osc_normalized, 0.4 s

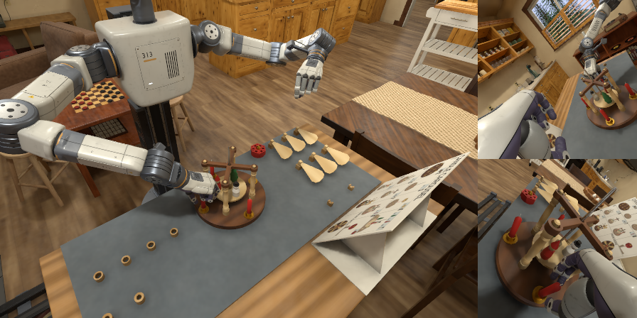R 539 -112 92, -2 1 -100, 26 97 1, 27, tips 15 25 125, 24 68 125, 6 66 125, -10 40 61, -22 40 55. L 517 295 290, 19 -36 -91, -43 81 -41, 18, tips 17 -24 107, 17 -70 108, 7 -44 74, -10 -40 66, -21 -39 59. Base. Camera 1019 -355 746, -57 46 -68, 61 79 2

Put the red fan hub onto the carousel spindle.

[-0.001, 0.000, 0.043, 0.000, 0.000, 0.000, 0.44, 0.001, 0.008, -0.003, 0.002, -0.009, 0.001, 0.000, 0.000, 0.000, 0.001, -0.002, 0.020, -0.001, 0.000, 0.013, 0.000, 0.000, 0.000, 0.000, 0.000, 0.000, 0.62, 0.000, 0.000, 0.000, 0.000, 0.000, 0.000, 0.000, 0.000, 0.000, 0.000, 0.000, 0.000, 0.000, 0.000, 0.000, 0.000, 0.000, 0.000]
